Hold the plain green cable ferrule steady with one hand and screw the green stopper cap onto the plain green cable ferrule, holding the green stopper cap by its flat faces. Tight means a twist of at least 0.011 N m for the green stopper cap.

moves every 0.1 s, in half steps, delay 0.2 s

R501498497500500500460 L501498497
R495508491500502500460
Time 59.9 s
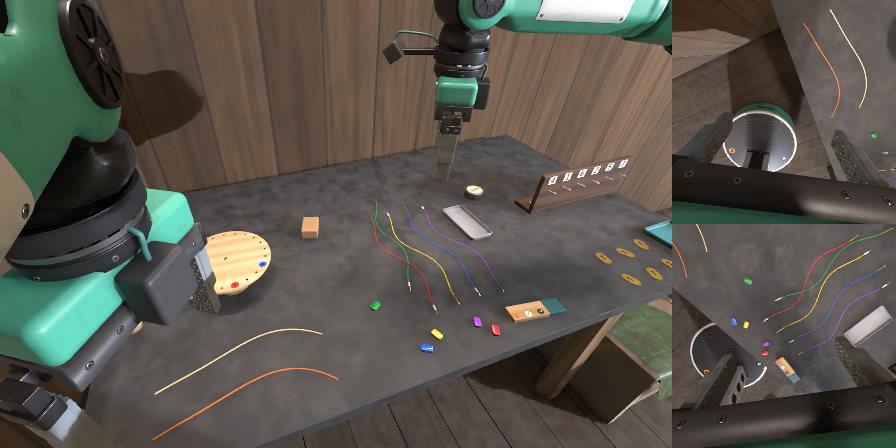C539 R535566373501600500522500598110e627518387 L461563284500600500522500597110e487520195

R483526483500506500460
R467552474500512500460
R451574465501520502468
R445588460501528502500
R447596460501534502500
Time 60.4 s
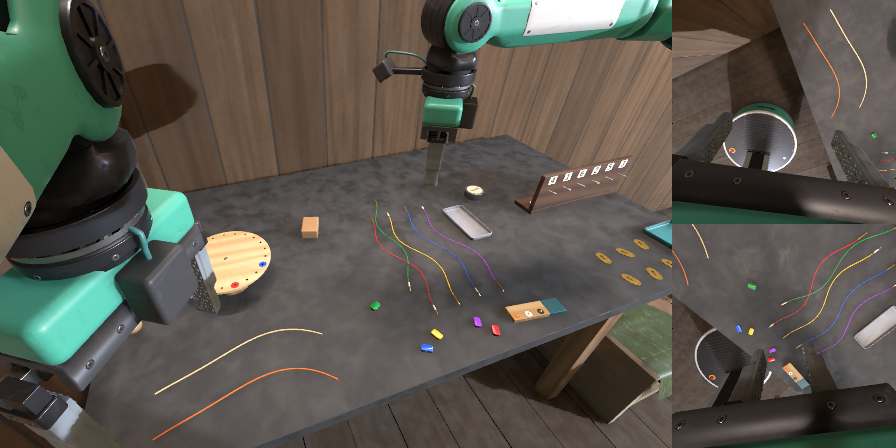C539 R530573370501600499528500596031e623515387 L461563284500600500522500597110e487520195

R452598462501534502500
R455600465501536502500
R459604470499534503500
R464606473499532503500
R474604480499528503500
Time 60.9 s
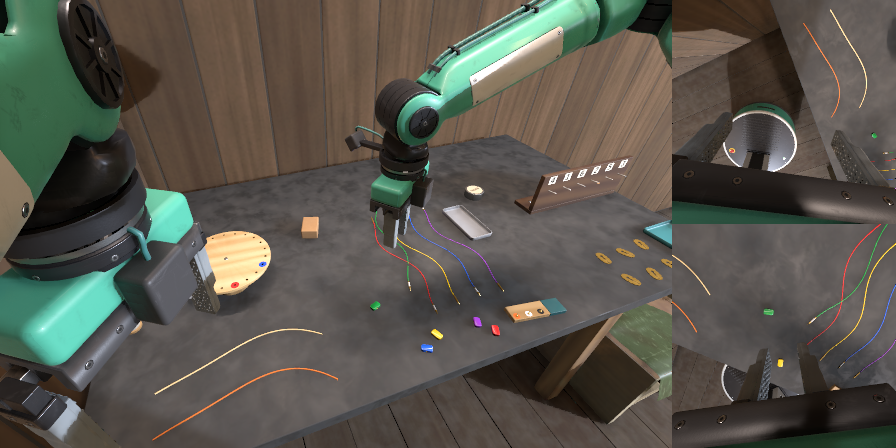C539 R517599361501600500555499583029e601506384 L461563284500600500522500597110e487520195

R482594485501522504500
R490578491501516504500
R495558493
R499534496
L503498497
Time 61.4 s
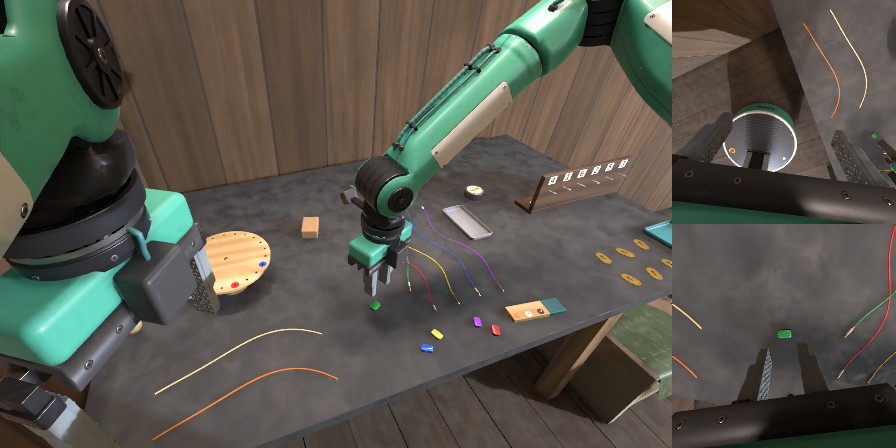C539 R512623357500600500571499571029e582509382 L461563284500600500522500597110e487520195

R502500499
hold
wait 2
R501496497
R503494497
hold
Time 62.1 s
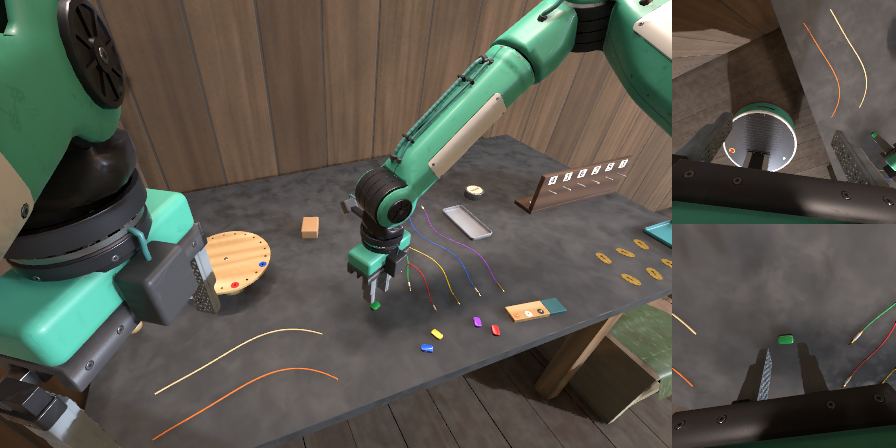C539 R512627357500600500571500571029e579511382 L461563284500600500522500597110e487520195

hold
hold
R504510494500504500500
R510524492500508500500
R514532491500510500500
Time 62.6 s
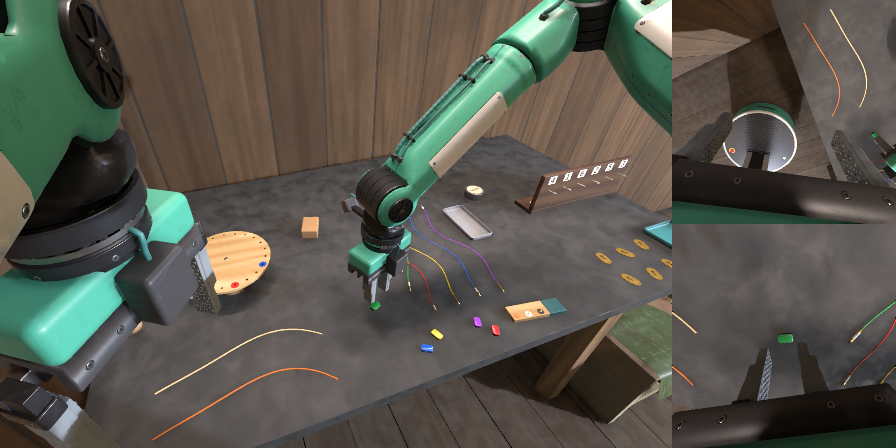C539 R512626357500600500571500571029e579511382 L461563284500600500522500597110e487520195

R512532491500510500500
R508526493
R505522496
R501516497
R499512498
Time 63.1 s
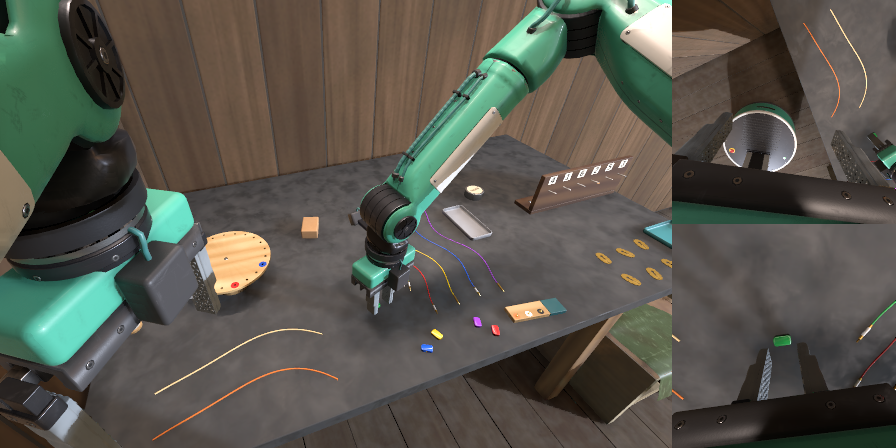C539 R514634355500600500576500565029e576513382 L461563284500600500522500597110e487520195

R501506497
R501504497
hold
hold
hold
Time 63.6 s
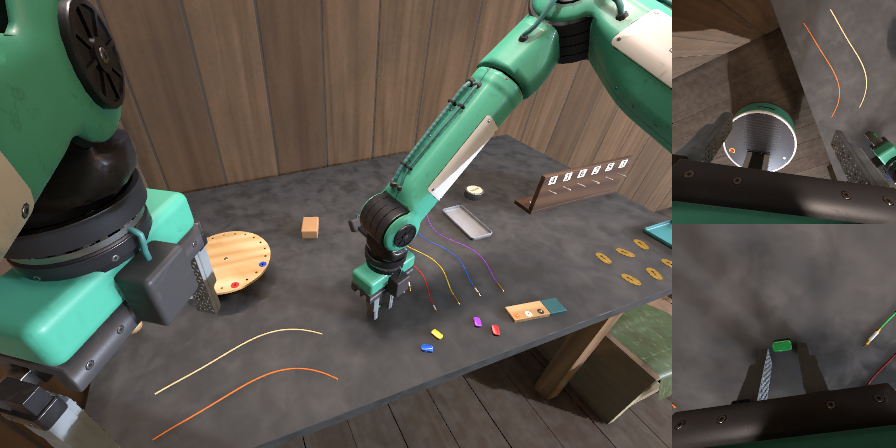C539 R514637355500600500576500566030e574515382 L461563284500600500522500597110e487520195

R502500499
R502498499500502500487
hold
hold
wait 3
R502472499 L515504518506504498460
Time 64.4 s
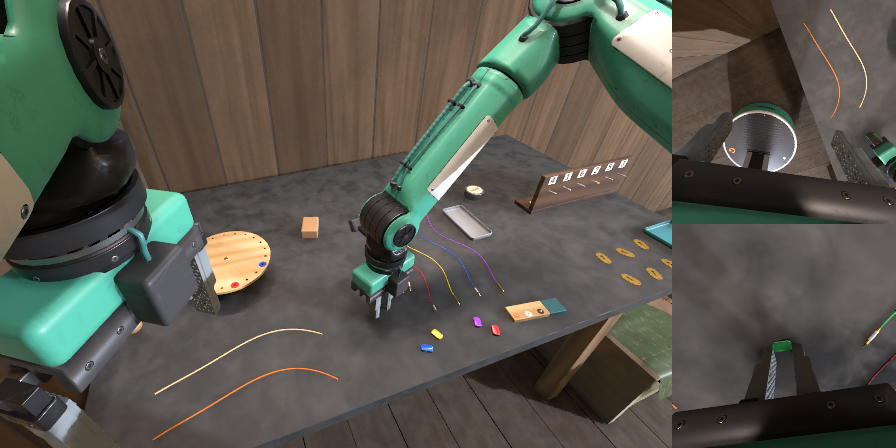C539 R514637355500600500576500565019e574515382 L461563284500600500522500597110e487520195

R502444499499492504500 L531512540513510495460
R498422501497460516500 L550522567524518489460
R496416501497426527500 L561528586535526485460e492550526
R492420501502408533500 L569532596545532484460e489564517
R489428500505402538500 L570530600552534485475e488578513
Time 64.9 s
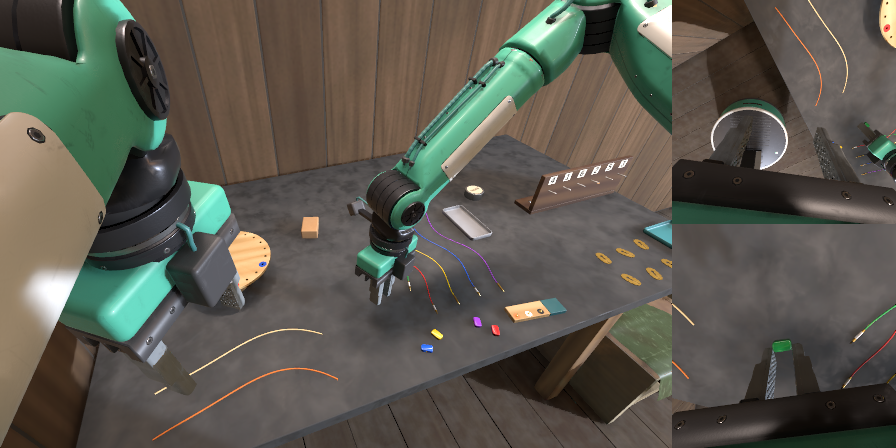C539 R514625356493600498563506578019e583512384 L468566294506599511531487594058e486524198

R489434500513404540500 L568530599558536485500e488590515
R490438502518406543500 L569528601562536488500
R490438502523408547500 L568528599563532492500
R491436503528412547500 L567526597562528494500
R492438503531424544500 L564528594559524498500e517608534
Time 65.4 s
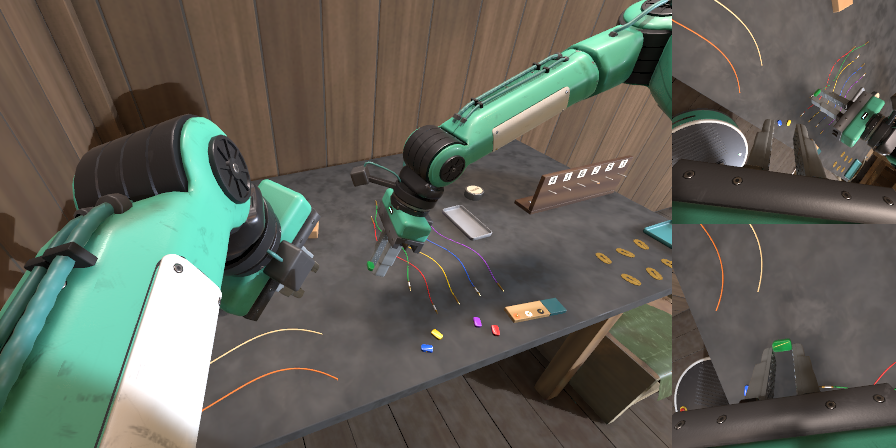C539 R510608356464592487479505598019e612526392 L486574321527582551552443564022e484543202

R492440503529434538500e540668494 L561528591553520500500e525596544
R494448502526450531500e517614489 L553530581539514501500
R497454503522464524500e512558491 L545530571525508499500
R500470500514480514500e505522496 L537524555513504500500
R502486499e502506499 L527520539
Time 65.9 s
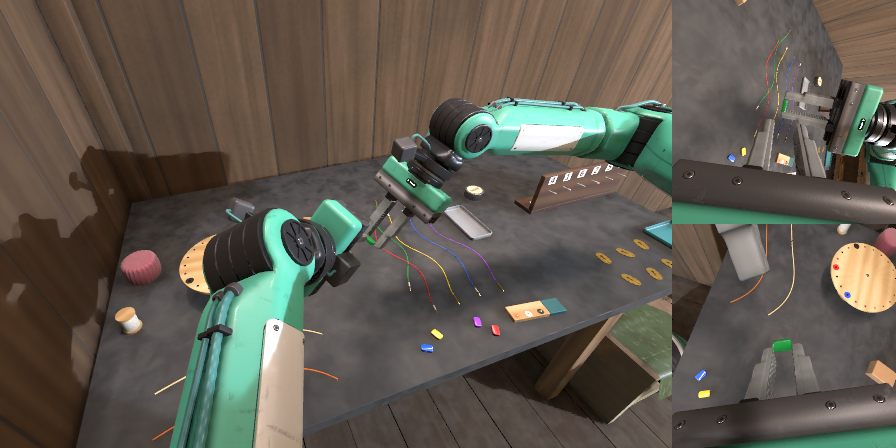C539 R508593357443579480433469567019e627564392 L500582344540554574559423525022e488568211

L516512520503498501500
hold
hold
L499496496500500500500
hold
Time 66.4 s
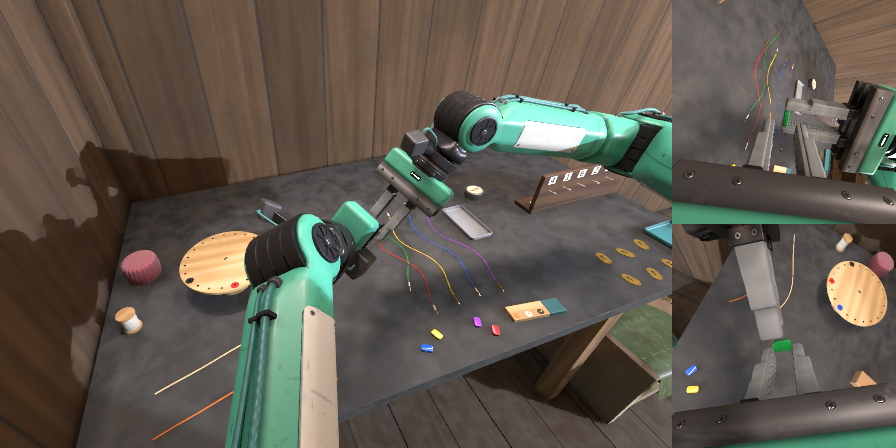C539 R507591358441578479430463562019e628567392 L505586352540551576559422521022e493572219

hold
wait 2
R503498497 L502496495
R502498495
L502496495
hold
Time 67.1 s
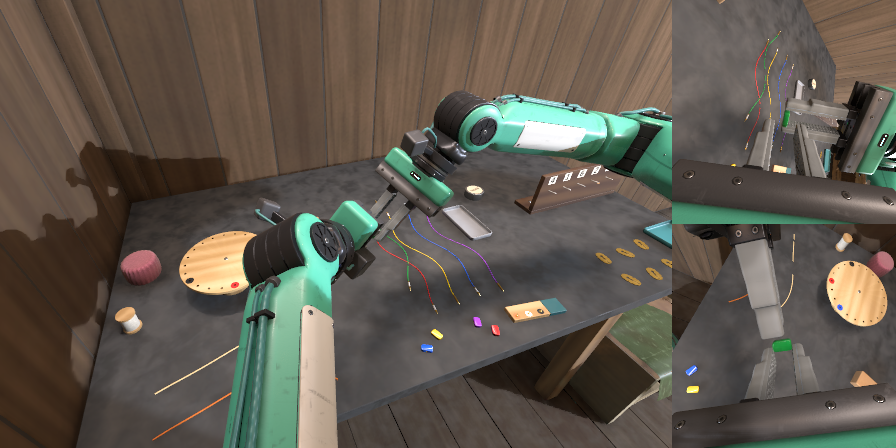C539 R507591358441578479430464562019e628567392 L505586352540551576559422521022e493572219

hold
hold
L505500507
L505502515
L507504519
L507506514
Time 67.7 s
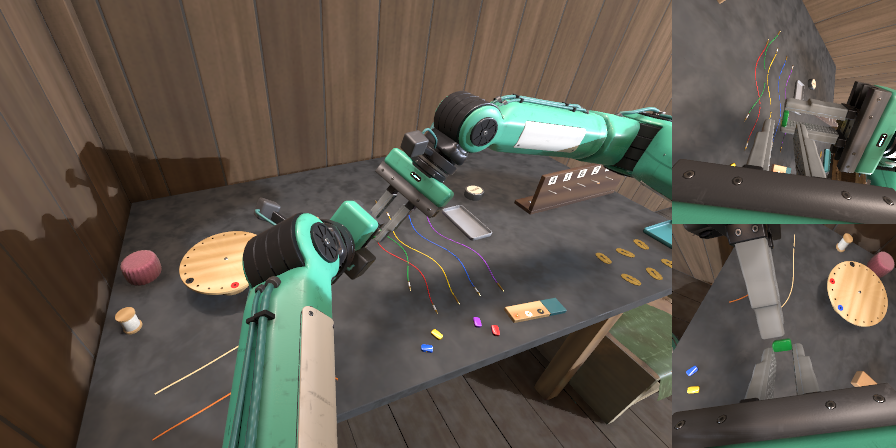C539 R507591357441578479430464562019e628567392 L505586352540551576559422521022e493572219

L507504508
L505502502
L504500501
hold
hold
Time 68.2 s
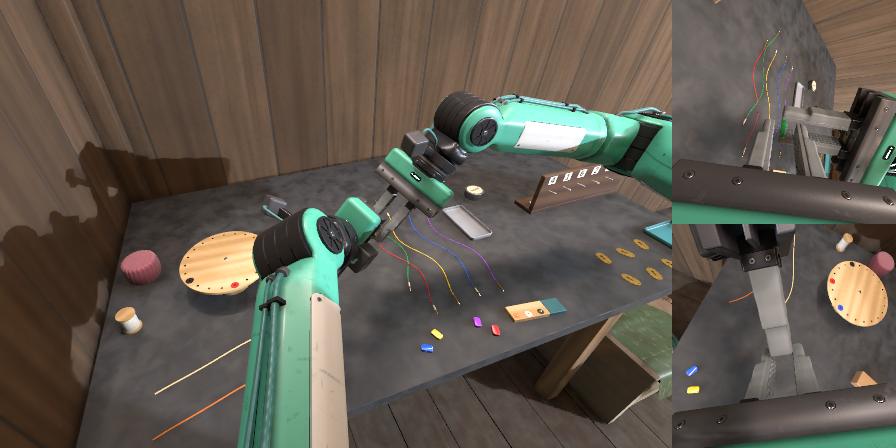C539 R507591357441578479430464562019e628567392 L506587356540551576559422521022e495573223

L501498497500500500478
hold
hold
hold
hold
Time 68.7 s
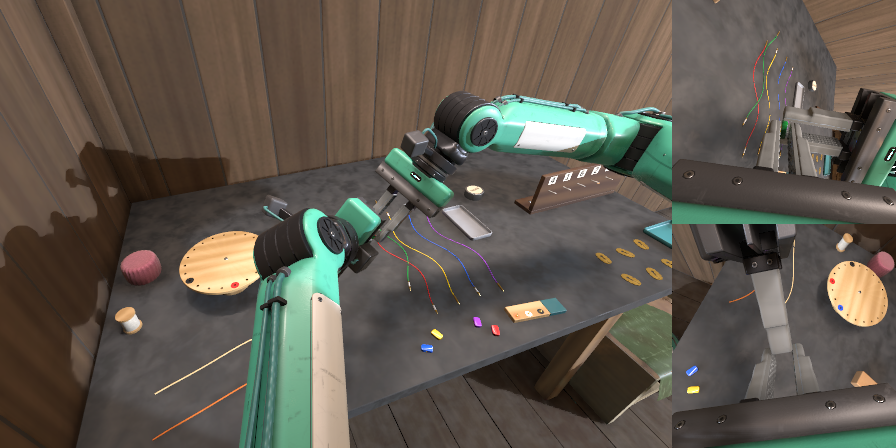C539 R508591357441578479430464562019e628567392 L506588356540551576559422521005e495573223

hold
R503498497500500500511
hold
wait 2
R508498510 L500490487
R518498532 L499478473
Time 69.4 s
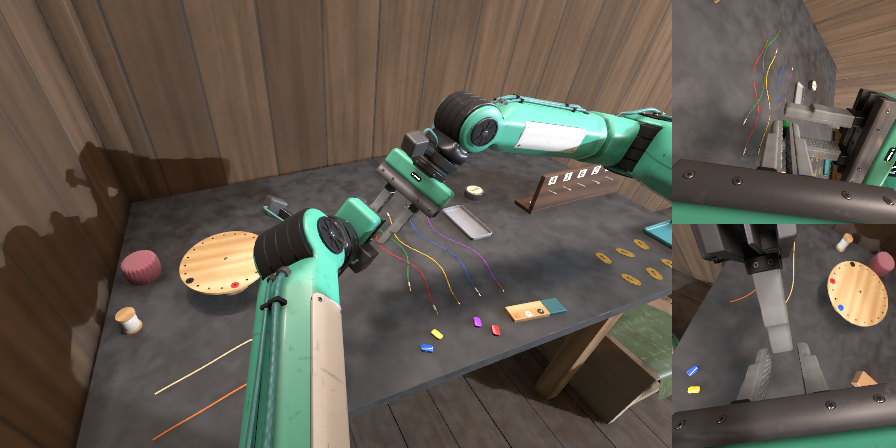C539 R508591357441578479430464562030e628567392 L506588356540551576559422521005e495573223

R526504561501498497500 L500462460507506514500
R529512592506494494500 L506452453521518539500
R528520611512490487500 L513450455532528559500e475486456
R524526619519484482500 L519456463535532566500e480484463
R520528620523480477484 L519462472534534571500e485484471
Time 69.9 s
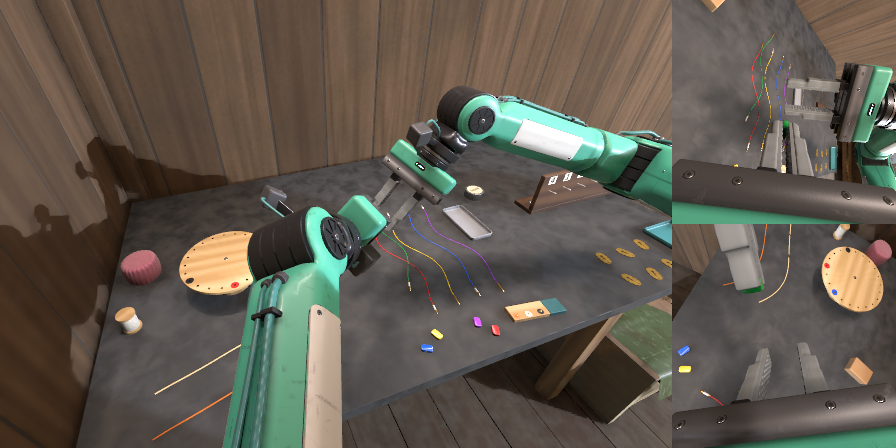C539 R512592370443579479429464560030e631578389 L506581349538551577569429513005e491571216

R517532624526476471500 L521464475533534573500
R516532620526474471500 L520468478530532572500
R516532613524474472500e454320519 L520470480527528569500
R516534613521474471500e430300506 L520470480526528571500
R514536614521474469500e390312491 L522468479527530573500
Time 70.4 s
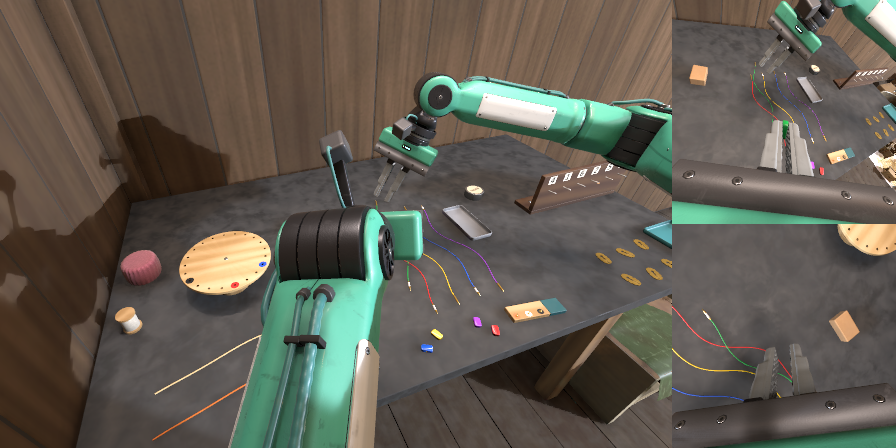C539 R516601401464592486412471538014e628561393 L511572342530549582596486474005e487567207

R509544612519472470500e369380486 L522468479525530574500
R504550611518474472500e367448487 L522470479523528575500
R504558605513478478500e378498491 L527466480521528575500
R504562586509486484500 L529466479517526570500
R504562563507492491500 L529468479513520559500e495452491
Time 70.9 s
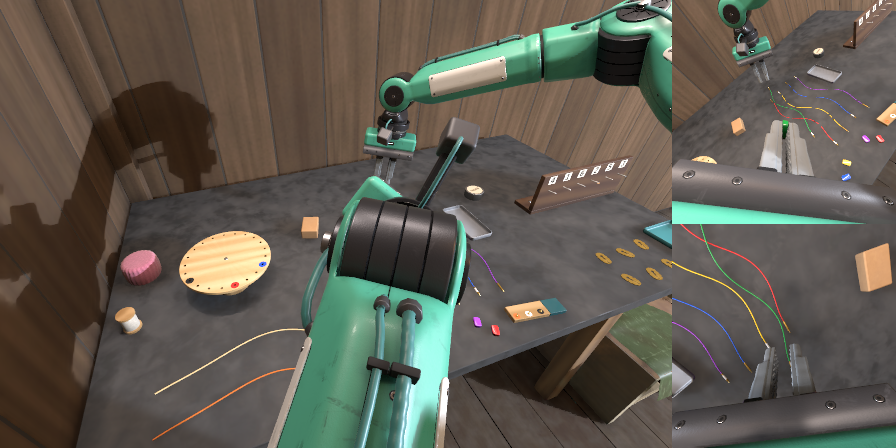C539 R519612431492600496401492513014e603525392 L516564337520546587573553456005e484559202

R502554535505496496500 L525472482510516545500e498460494
R502538516502498499500 L520478486507510530500e501470496
R501520504 L512488491503506514500
L504496494501502504500
R501494497 L501494497
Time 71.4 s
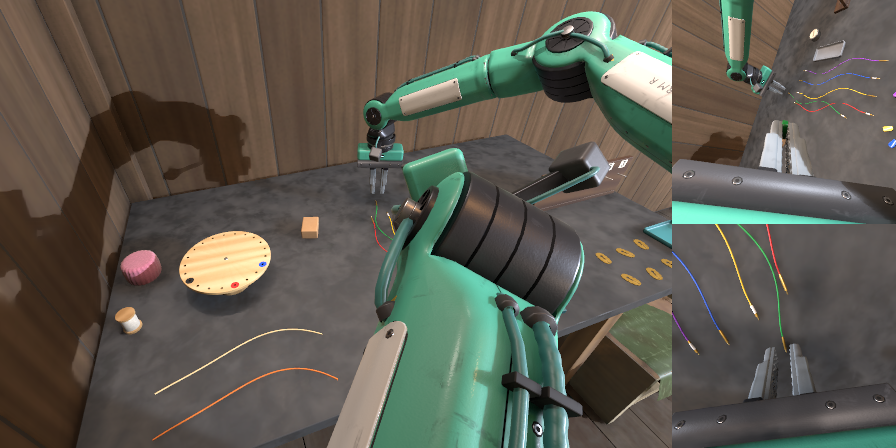C539 R520627446500600500400500504014e585532391 L522557333513544589531583454005e483548199

hold
hold
hold
L502500499
hold
hold
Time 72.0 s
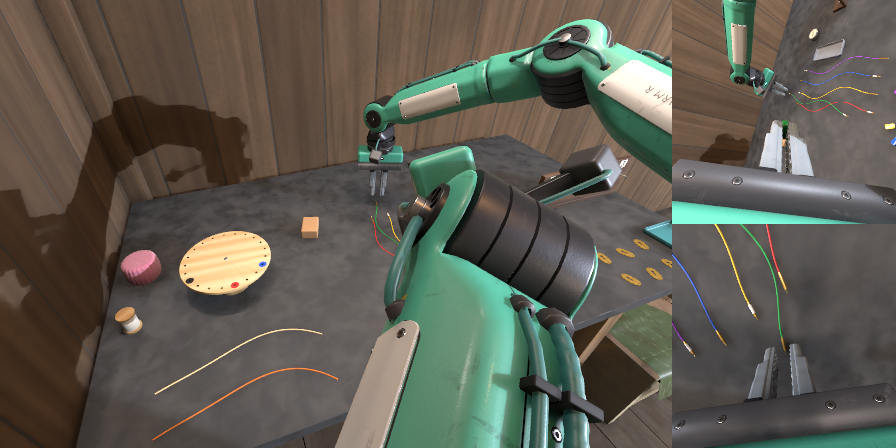C539 R520628446500600500400500504014e586534391 L522557333513544589529584454005e483547199

L503498497
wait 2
R502506499500498500500
R504518501500494500500
R504526501500492500500
R504526501501490502500
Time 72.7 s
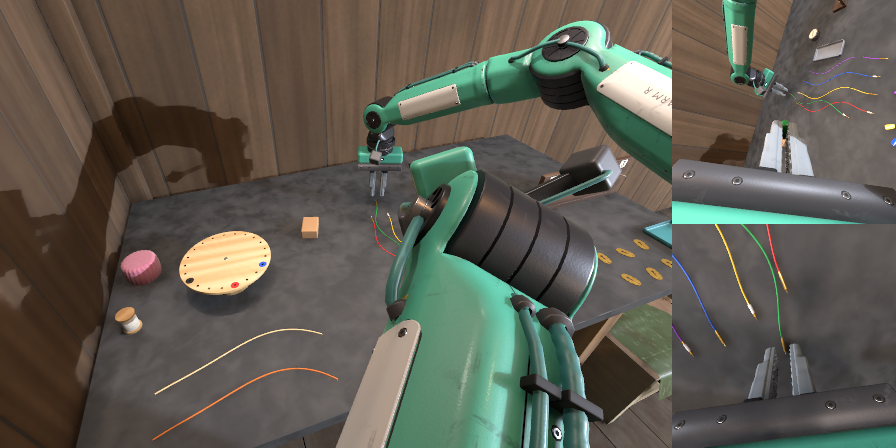C539 R520629446500600500400500503014e585534391 L523557333513544589529584454005e483547199

R502524499e475508494
R503520497e464496490
R501512496e459490487
R501508497e466496489
R501504497e471500491
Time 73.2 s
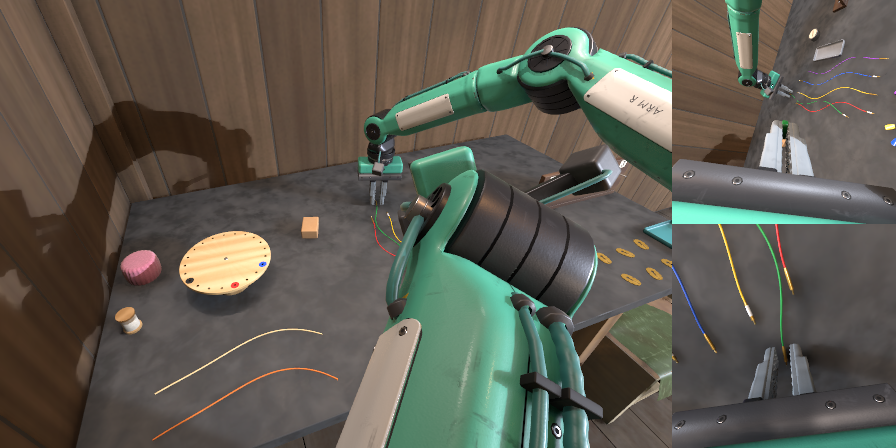C539 R520636446499600500400499498014e581536390 L522557333513544589529584454005e483547199

R502502499e476502492
hold
hold
hold
R503500497502500499486
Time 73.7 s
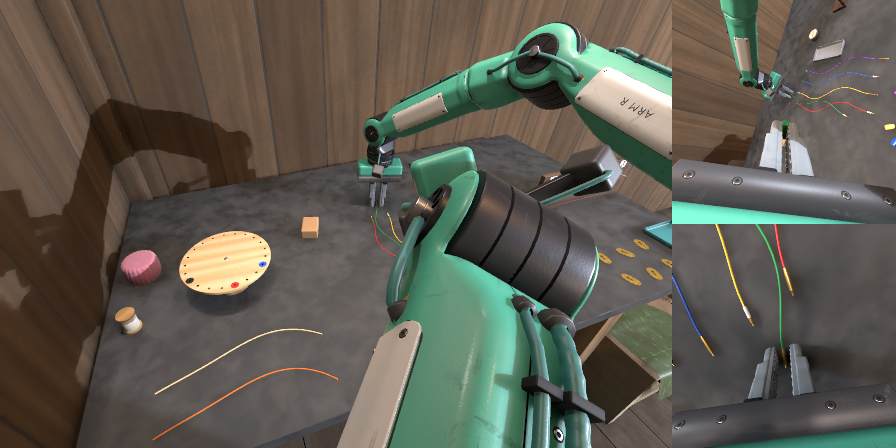C539 R520637447500600500400500498014e576534388 L522557333513544589529584454005e483547199

hold
hold
hold
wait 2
R503476497 L508496497499496498500
R509450495500502500500 L513494500497492492500
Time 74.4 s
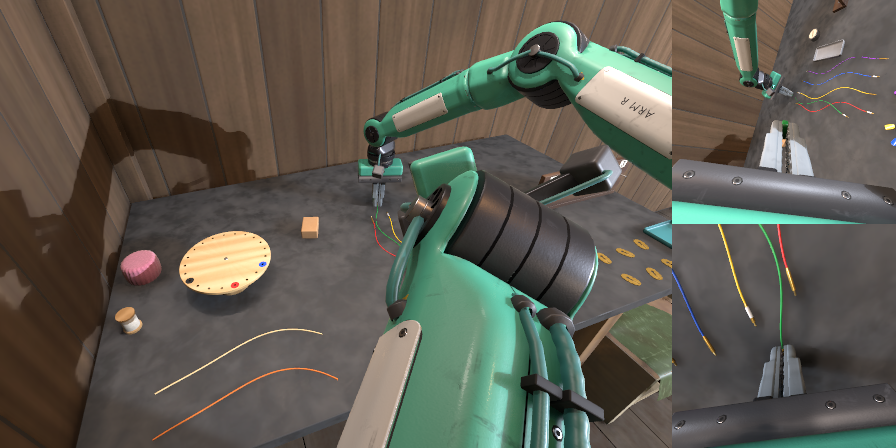C539 R521637446500600500400500498002e576533388 L523557333513544589529584454005e483547199

R531420486498518494500e539458503 L519492499497488486500
R554406478497536486500 L523490500496486484500
R567404469498554482500 L523492500496484482500
R573410461499564475500 L522492501496482482500
R576416451502570471500e511422471 L515494501495482481500
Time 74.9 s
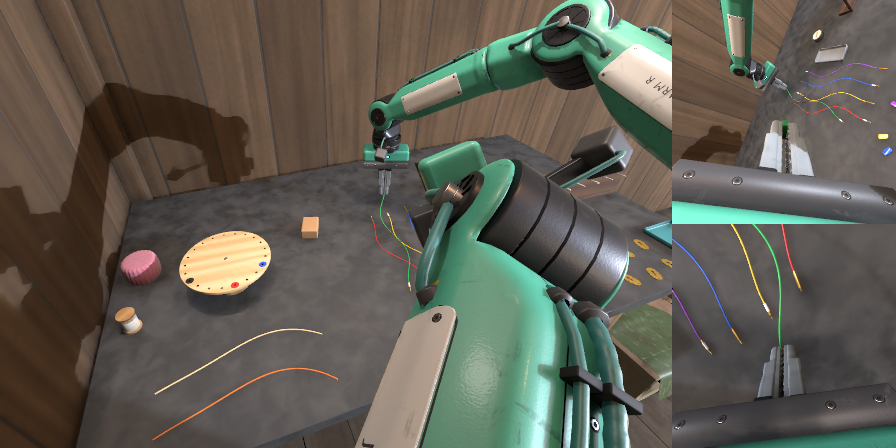C539 R526624445504600499401504511002e584524388 L525556334510545589540580455005e483548201

R576416445505572468500 L515494501497482480500
R570418436508572469500e510428464 L515496501498482482500
R563420428512572468500e521440469 L517494500498482482500
R554422421514570467500e526450473 L518494502496484482500
R546422415516568467500e527462480 L514496503498484482500
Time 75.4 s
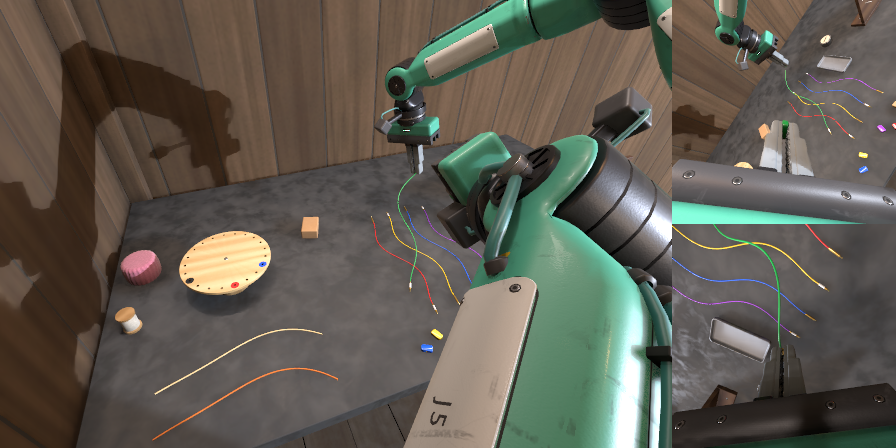C539 R544603432525597494427522565002e591503380 L529555335504547588560570460005e485549206

R533424409519566465500e525468480 L514496503498482482500
R521426405524564466500e517476483 L514496503498482482500
R511430400526564465500e508482486 L514496503498482482500
R502434399527562464500e489478483 L514498503499482481500
R490440397531560463500e472480481 L512498504500482483500
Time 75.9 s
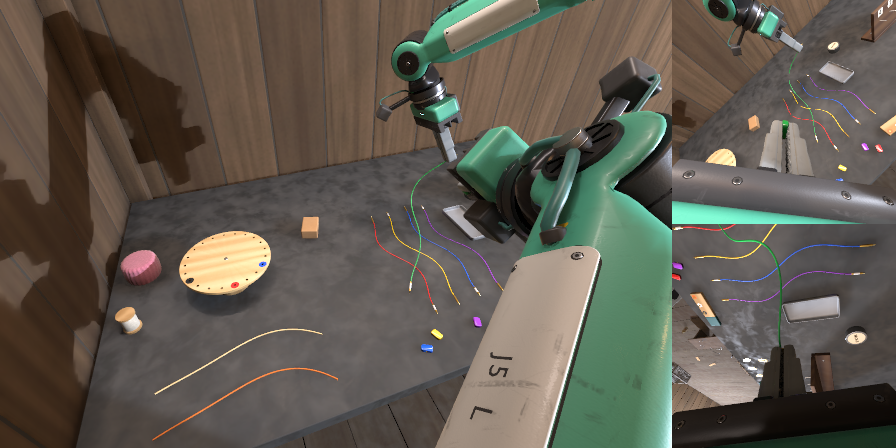C539 R554584411546588489484520597002e600491374 L533554336498549587576558469005e487551212

R481446394536558464500e465488485 L513498506499482481500
R472454393538556463500e458498490 L513498506498482482500
R466462395538554463500e447502494 L514498508500482483500
R459470394540552464500e433506492 L514500510500480483500
R457478394542548463500e428510490 L510502511500480483500
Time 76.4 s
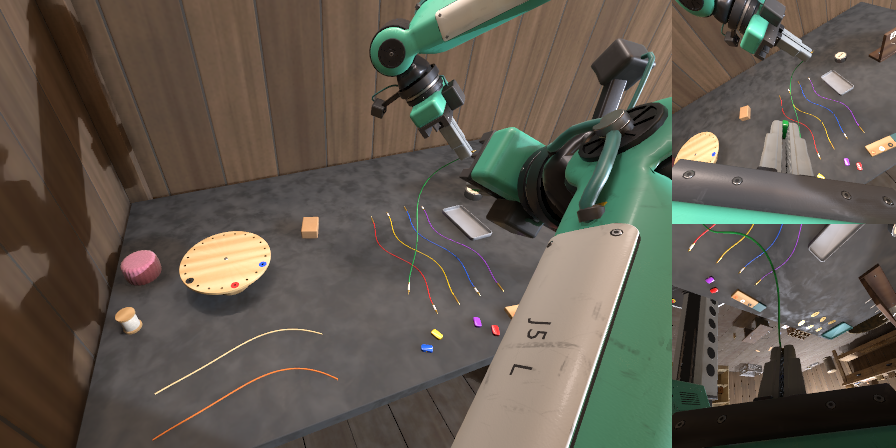C539 R550570385565575485537487592002e596487369 L536554338493551586588543482005e490553218

R457488401539542467500e426514489 L510504516500482483500
R460494413534534471500e430516489 L509506518500482483500
R469498433526524478500e445518495 L507508519502486487500
R480500450518518485500e461520499 L504510518501490491500
R490500472510510492500e480514503 L503508514
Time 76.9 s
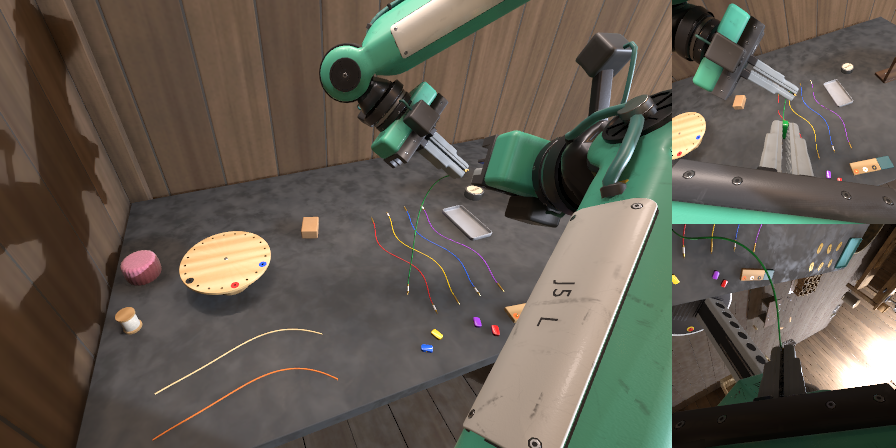C539 R540565361579559481556445561002e579488366 L538555342486553584596528498005e494555226

L502504510
hold
hold
hold
hold
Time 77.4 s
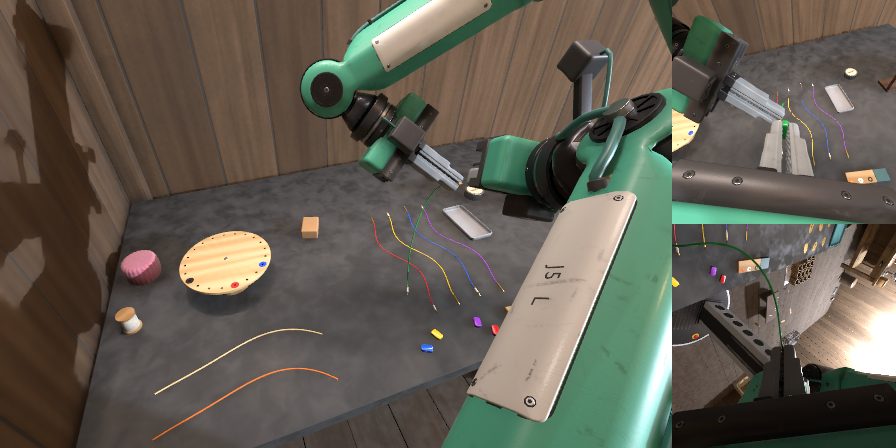C539 R537565355581555479557435551002e575490366 L538557346485553583597525502005e496557229

hold
hold
hold
hold
hold
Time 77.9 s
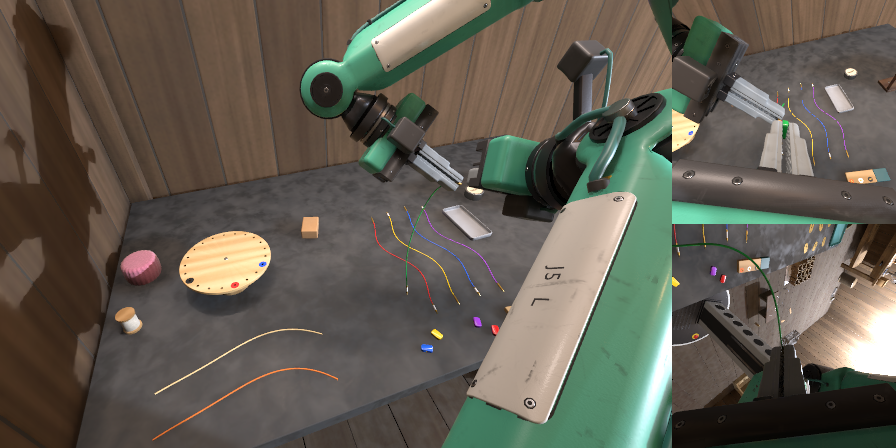C539 R537565355581555480556435551002e575490366 L538557346485553583597525502005e496557229

hold
hold
hold
hold
L496508499
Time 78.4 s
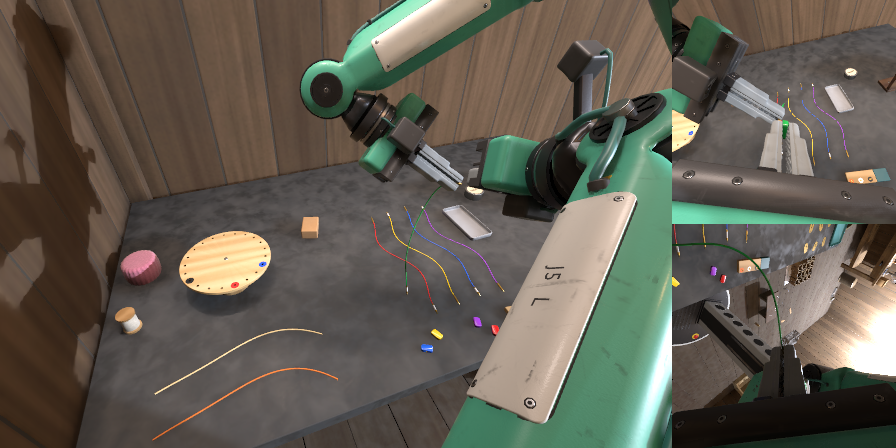C539 R537565355581555480556435551002e575490366 L538557346485553583597525502005e496557229

L489516504
L489518510
L494512513
L500506511
R503498497 L502504506
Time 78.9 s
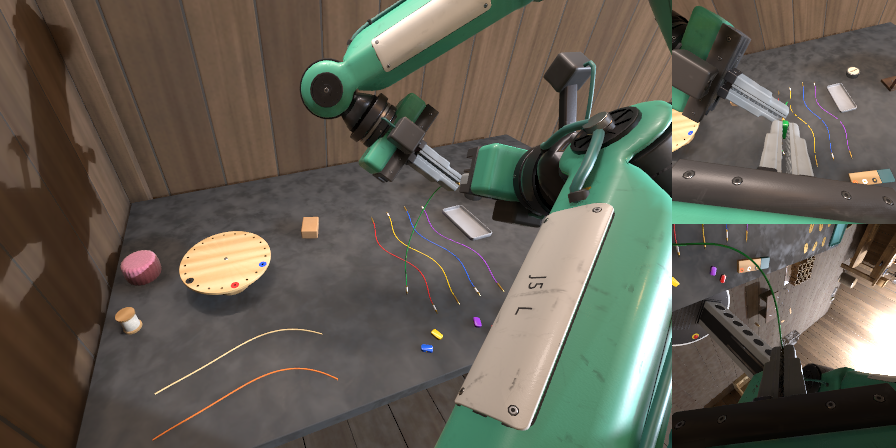C539 R537565355581555480556435551002e575490366 L536560347485553583597525502005e496559228

L501502504
L501502502
L501500502
L501500502
hold
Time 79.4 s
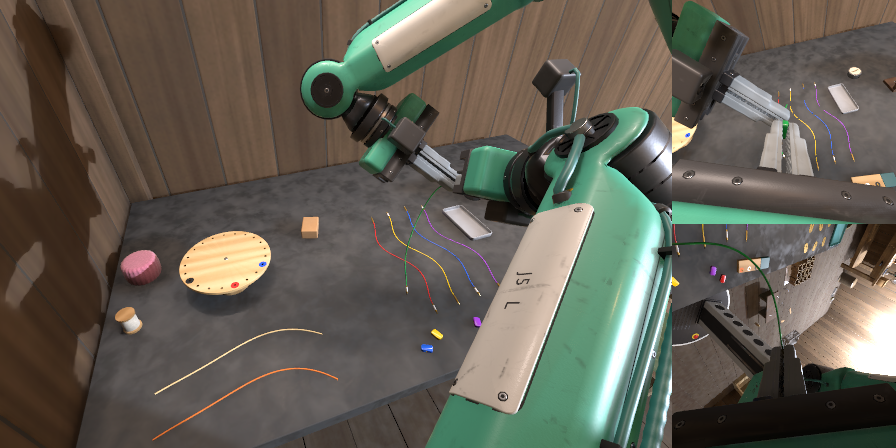C539 R537565355581555480556435551002e575490366 L536561350485553583597525502005e497559230

hold
L502500499
L500500500498504507500
L500500500493524539500
L502500499486548573500
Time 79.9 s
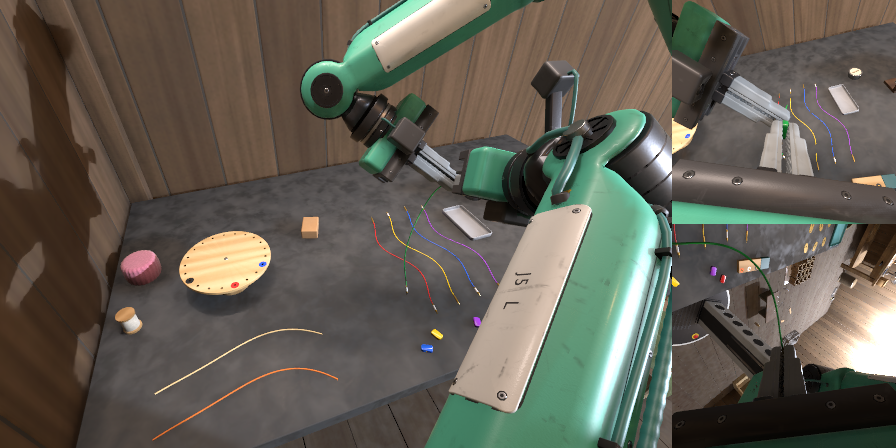C539 R537565355581555480556435552002e575490366 L536562350485553584597525502005e497560230

L502500499483560593500
L501500497482558592500e500400487
L501498497488536560500
L501496496494514525500
L502496493
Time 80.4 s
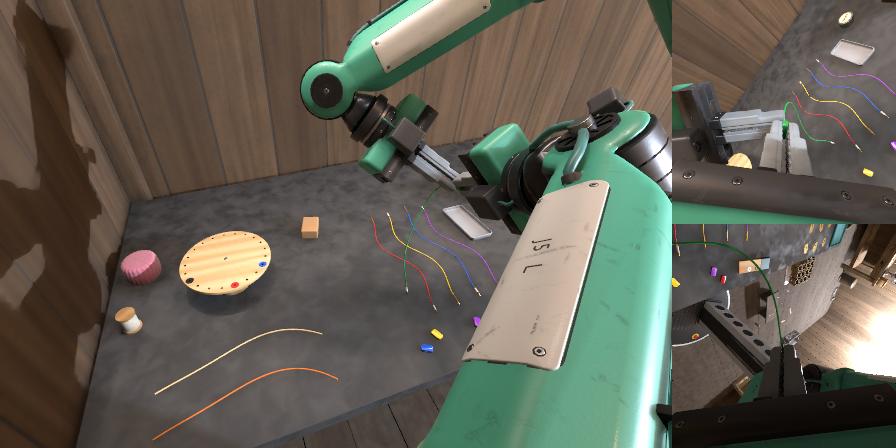C539 R537565355581555479557435551002e575490366 L536562350485553584555575463005e495542227

L501494491
L503494490500500500500
hold
hold
L502496495
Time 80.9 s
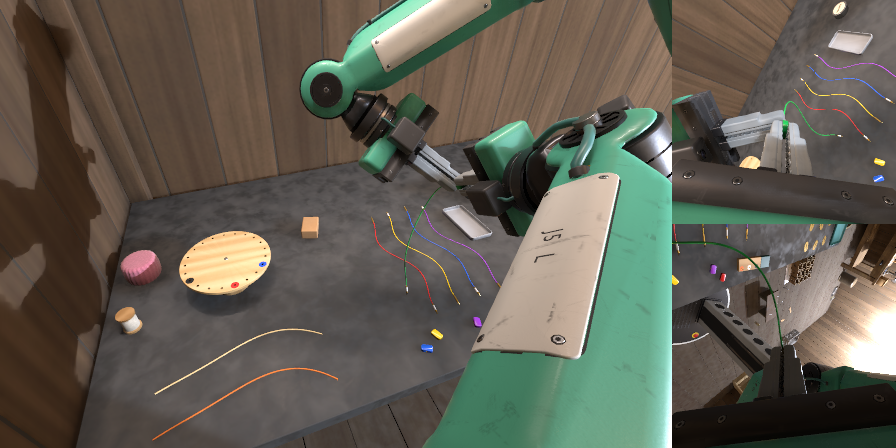C539 R537565354581554479556436552002e575490366 L536561350485553583550577460005e495538226

hold
L501498497
R502500499503500501510 L500500500
hold
hold
R505500496500500500500 L504498499
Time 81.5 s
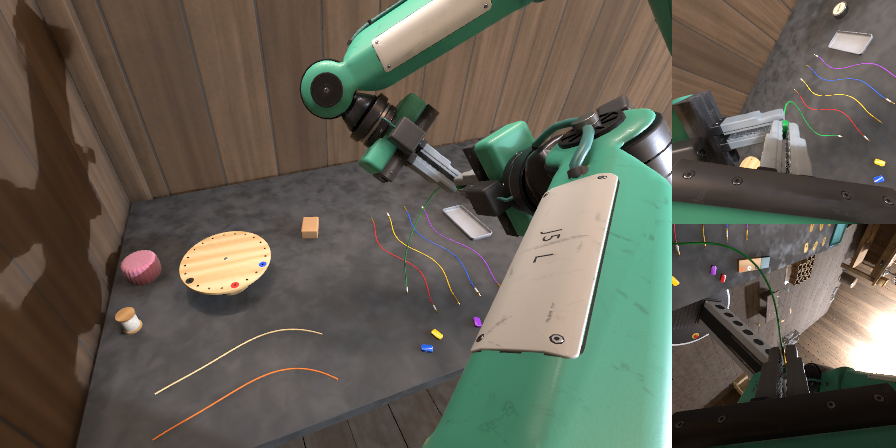C539 R537565355581555479557435551012e575490366 L536561350485553583550577460005e496538226

R509502497500500500488e504514516
hold
hold
hold
R502498495
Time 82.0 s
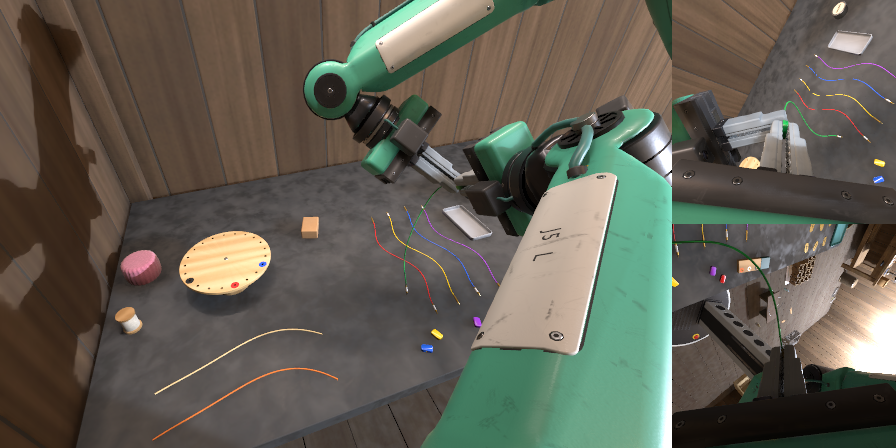C539 R537566354581555479557436551002e576492368 L536562350485553583550577460005e496538226

hold
hold
hold
L499496498493524539500
L499496498488548577500
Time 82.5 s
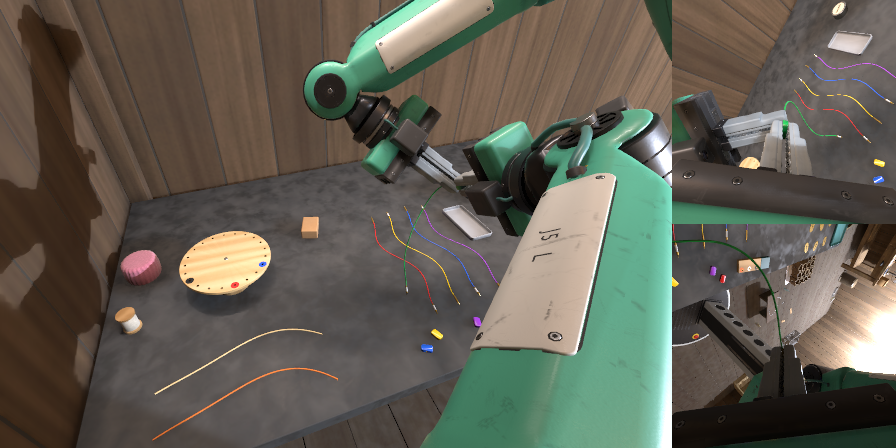C539 R537566354581555479557436551002e576492368 L536562350485553583550577460005e496538226

L501496497484558595500
L501498497484558595500
L499496498484560595500
L499496498484560595500e542406498
L499496498484560595500
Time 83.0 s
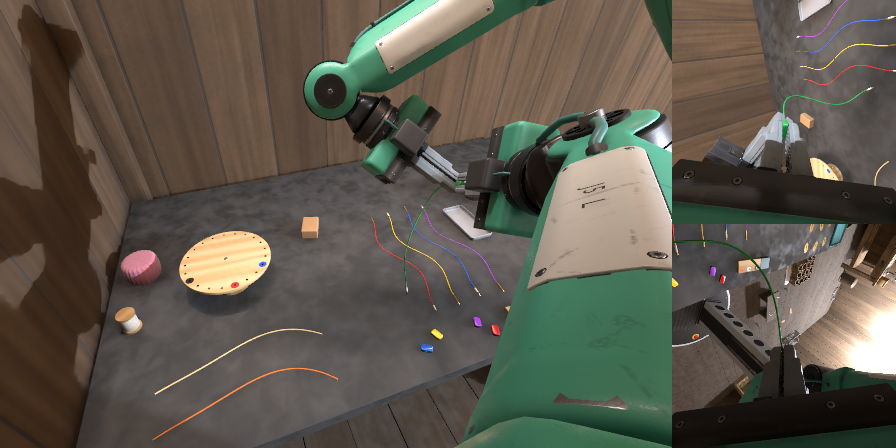C539 R537566354581555479557435551002e576492368 L536562350485553583473579445005e499522225

L501498497484560597500
L501498497484560597500
L499498498484560595500e555438505
L499496498484560595500e527472505
L499496498484560597500e508494504
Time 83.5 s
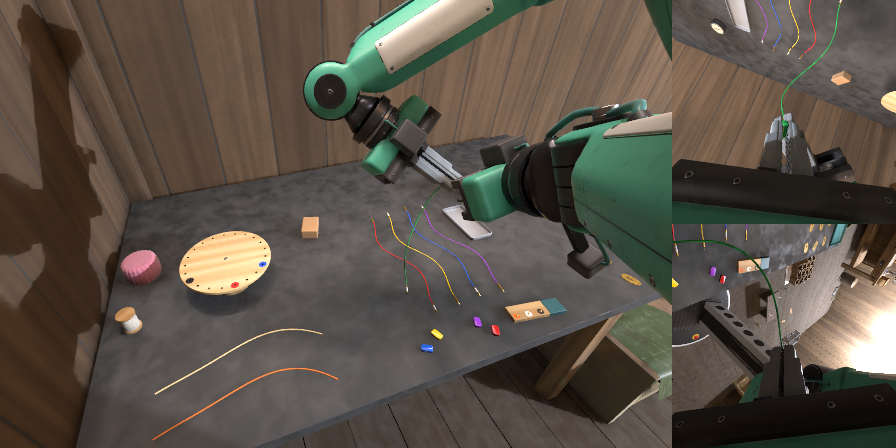C539 R537566354581555479557435551002e576491368 L536562350485553583405515473005e512499224

L499498498484560595500e496506501
L499498498484560595500e496506501
L501498497484562595500e501502502
L501496497485556588524e498504501
L501498497491536557500e494508502
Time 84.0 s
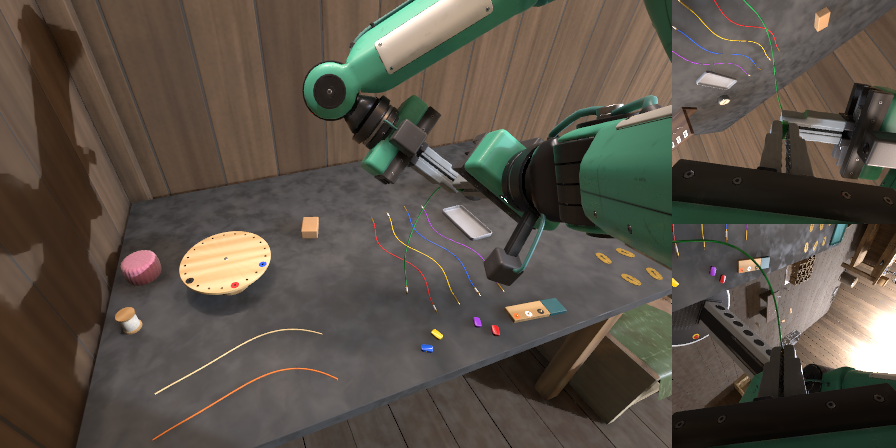C539 R537566354581555479557435551002e576492368 L536562350485553583428436527005e516495225

hold
hold
L503498497500500500500
hold
hold
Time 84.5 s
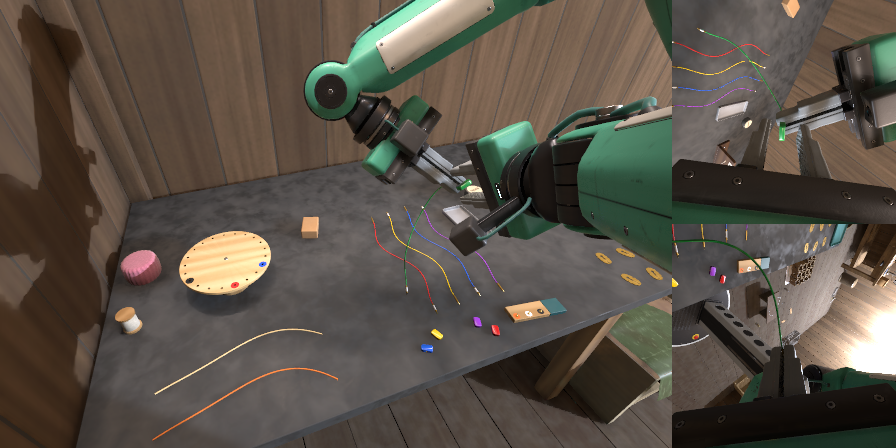C539 R538566354581555480557435551002e576492368 L536562350485553584460419544029e515495225

hold
hold
L501498497507476461500
L501498497514452422500
L499500496518438402500
L499498498518438402500
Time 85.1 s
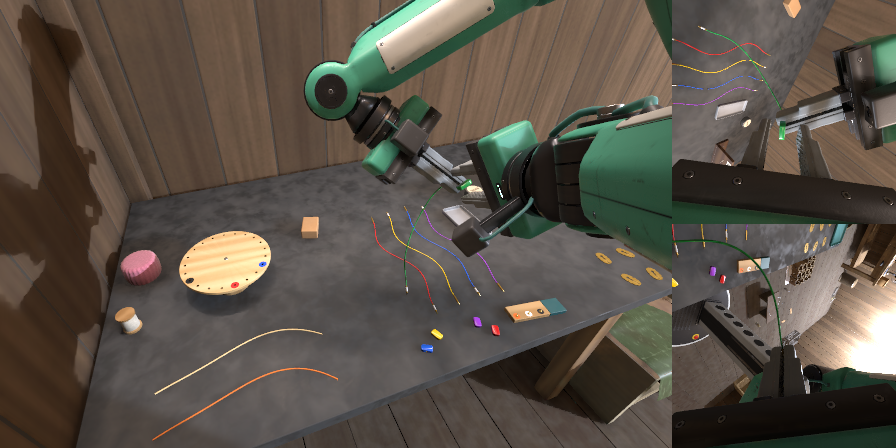C539 R538566354581555480557435551002e576492368 L536561350485553584451422540029e514497224

L504498499518438402500
L506498498518438404500
L503498497518438404500
L501498497518438404500
L501498497518438404500
